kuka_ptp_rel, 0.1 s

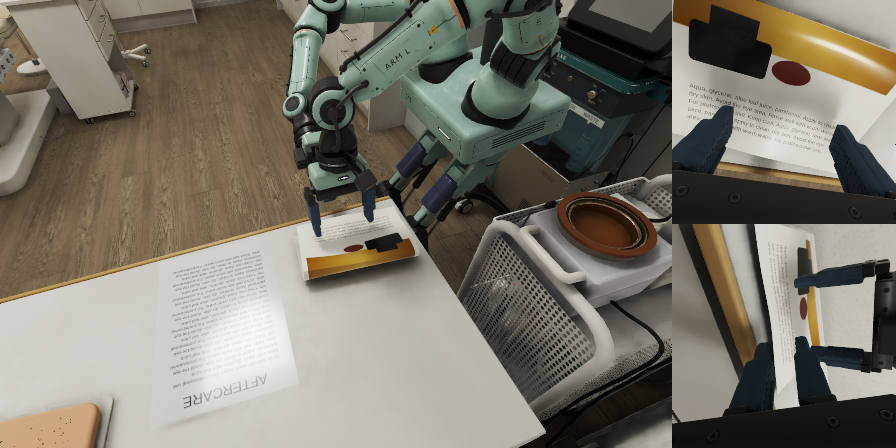R joints 2 71 38 80 35 25 -30, 408 245 821, 1 95 -32, 1 32 95, 24. L joints 24 30 19 90 -46 57 -74, 411 340 829, 0 17 -99, 100 0 0, 94. Torso joints 283. Camera 554 759 1308, -20 -64 -74, -95 33 -3

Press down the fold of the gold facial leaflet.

L: PTP_REL {A1 2.63, A2 -0.56, A3 1.09, A4 -2.24, A5 2.44, A6 0.99, A7 -5.78}
